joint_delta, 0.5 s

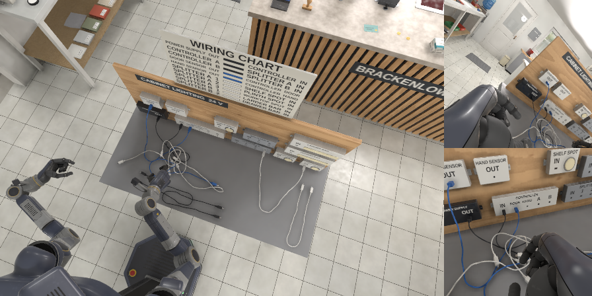R joints -8 27 -42 93 -17 -74 98, 526 84 118, 34 55 -77, 85 -53 0, 18, tips 17 24 106, 17 71 108, 7 43 75, -10 40 66, -21 39 59. L joints 78 28 -13 71 91 -100 2, 401 444 180, 34 -93 -14, -94 -34 0, 19, tips 15 -23 124, 15 -71 126, 7 -44 74, -10 -40 66, -21 -39 60. Torso joints 670. Base. Camera 341 -312 1402, 30 10 -95, 33 -95 0

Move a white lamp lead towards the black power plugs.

R476631551279571615489496t500501500i500497500m500500499r500500500l500501500 L500499500502500500501499t500500500i499500500m500500500r499500500l500499500 B500500500
